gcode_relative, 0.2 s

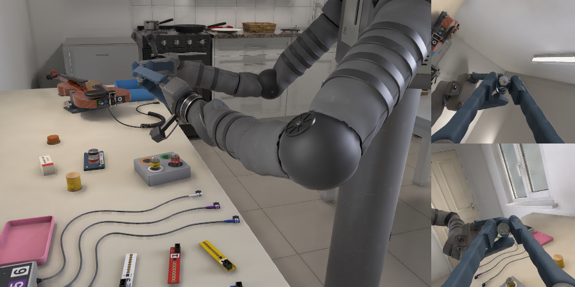R 592 39 252, -1 99 16, 99 3 -14, 20. L 586 69 235, 79 -57 23, 15 54 83, 20. Camera 298 943 420, 12 -92 -36, -99 -13 1

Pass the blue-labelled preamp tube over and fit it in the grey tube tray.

T1 G91 G1 X0.0 Y0.0 Z0.0 A0.0 B0.0 C0.0 S0.2
T2 G91 G1 X0.0 Y0.0 Z0.0 A0.0 B0.0 C0.0 S54.2
